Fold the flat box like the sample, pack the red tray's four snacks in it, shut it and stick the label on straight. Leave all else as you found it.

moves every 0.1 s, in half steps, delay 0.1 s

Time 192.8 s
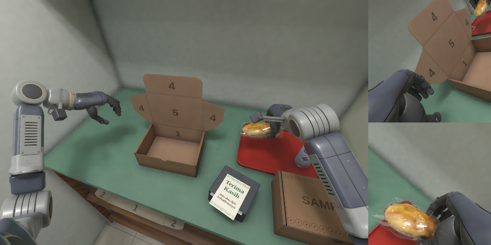C545 R567613352502597523515477596047t516515625i521576625m504577626r487572621l472573610e586605249 L428604365519597517428525436036t515479624i521428626m504428626r487427621l473425609e399611283

R405494460505446503500t499505499e502512485
R404494462505446503500t499506499e498510492
R403494466505448505500t499507499e494506501
R401496475505450505500i500498499
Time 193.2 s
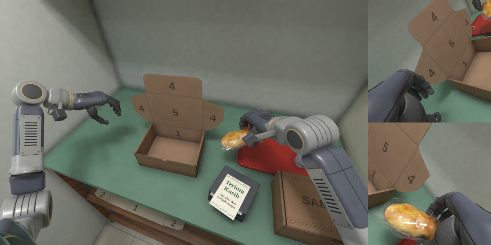C545 R545611344491596525476473593047t516515624i521576625m504577626r487572621l472573610e586608246 L428604365519597517428525436036t515479624i521428626m504428626r487427621l473425609e399611284

R398500488505452503500
R398502503505458503500i500498500
R401504516503464503500t499508499
R401506527503468503500t499509499i500497500
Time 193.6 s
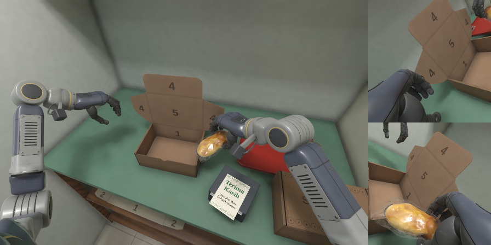C545 R522611342480595524445469578047t516515624i521576625m504577626r487572621l472573610e582607251 L428604365519597517428525436036t515479624i521428626m504428626r487427621l473425609e399611284

R403506532505470503500e454472555
R405506532504470501500t499507500i500498500
R405506534504470501500t499506500i500499500
R403506534505472503500
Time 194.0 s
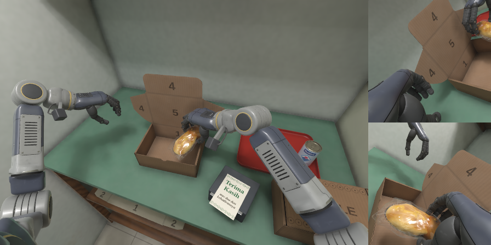C545 R500613349474594520428467561046t516515624i521575625m504577626r487572621l472573610e572601263 L428604365519597517428525436036t515479624i521428626m504428626r487427621l473425609e399611283

R403506534503472503500t499504500i500500499
R409512531504472501500
R428540524504478501500m500498499
R451566516502486501500t500506499i500499500
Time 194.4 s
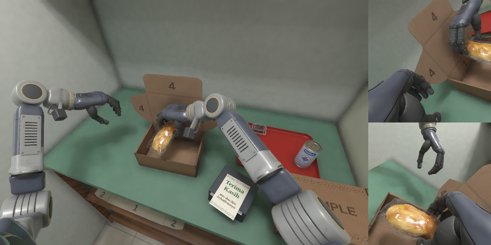C545 R478616357468594515417465543047t516514625i521576625m504577626r487572621l472573610e553594274 L428604365519597517428525436036t515479624i521428626m504428626r487427621l473425609e399611283

R475576508t500509499i500497500m500497499
R492570502
R501556498502500500500t500509499
R503542495
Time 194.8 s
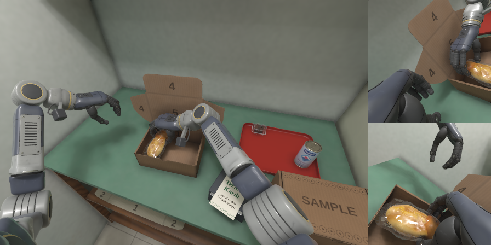C545 R470631360467593514414464537046t516515625i521575625m503577625r487572621l472573610e541594275 L428604365519597517428525436036t515479624i521428626m504428626r487427621l473425609e399611283

R501536496
R501532498t499508499
R501518496
Rt499507499i500498500
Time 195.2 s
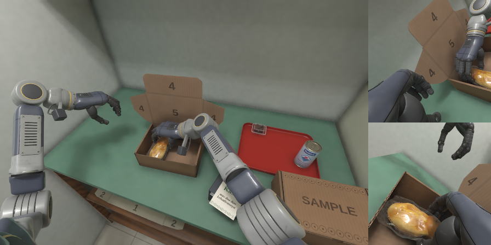C545 R470641360467593514414464537046t516515625i521575625m503577625r487572621l472573610e538596274 L428604365519597517428525436036t515479624i521428626m504428626r487427621l473425609e399611283

hold
hold
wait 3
R503496495t499508499
hold
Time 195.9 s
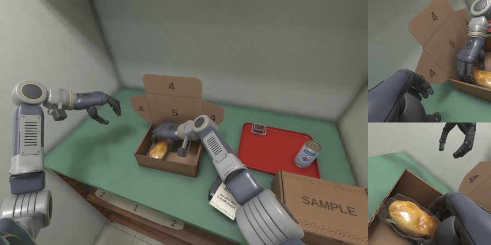C545 R470641360467593514414464537046t516515625i521575625m503577625r487572621l472573610e538596274 L428604365519597517428525436036t515479624i521428626m504428626r487427621l473425609e399611283

hold
hold
Rt499507499m501497499
Rt499503500i500502501m501501500r500504501l500505501
Rt499496500i500508500m500507500r500511501l500509501
